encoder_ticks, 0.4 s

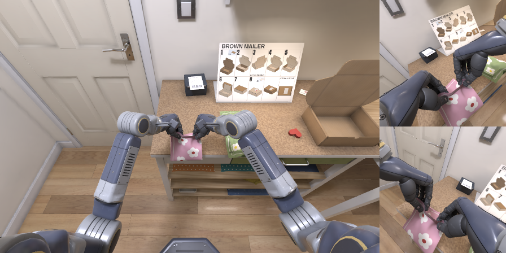R joints 29 29 -55 96 30 -68 23, 514 -29 919, -5 34 -94, 97 25 4, 0, tips 15 40 125, 23 51 126, 4 49 125, -13 47 122, -28 49 110. L joints 9 21 -24 97 24 -74 10, 516 42 920, -5 -34 -94, -97 24 -4, 0, tips 15 -41 125, 22 -53 126, 4 -51 127, -13 -47 122, -28 -49 109. Torso joints 624. Base. Head 0 51. Camera 108 0 1479, 63 0 -78, 0 -100 0
2383,2377,1426,3143,2387,1269,2315,0,15,40,125,23,51,126,4,49,125,-13,47,122,-28,49,110,2155,2286,1780,3146,2320,1201,2167,0,15,-41,125,22,-53,126,4,-51,127,-13,-47,122,-28,-49,109,624,0,0,2048,2047,2629

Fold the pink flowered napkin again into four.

2210,2571,1504,2736,2608,1239,2291,0,17,58,117,20,41,122,5,44,123,-13,47,122,-28,49,110,2107,2495,1812,2748,2441,1145,2165,0,17,-60,117,20,-42,122,4,-43,123,-13,-48,122,-28,-50,109,624,0,0,2048,2048,2627
